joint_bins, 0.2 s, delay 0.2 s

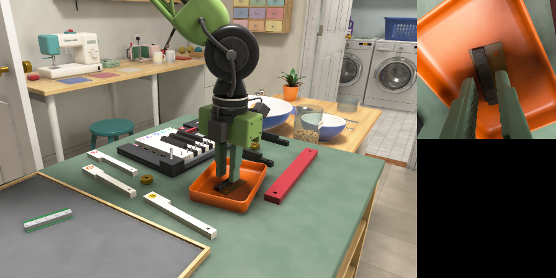R joints 1 42 93 0 45 -56, 912 -15 857, 0 0 -100, 81 -58 0, 21. Torso joints 531. Camera 910 -559 1158, -6 93 -37, 100 7 1

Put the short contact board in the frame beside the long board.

133 117 144 128 123 131 58 128
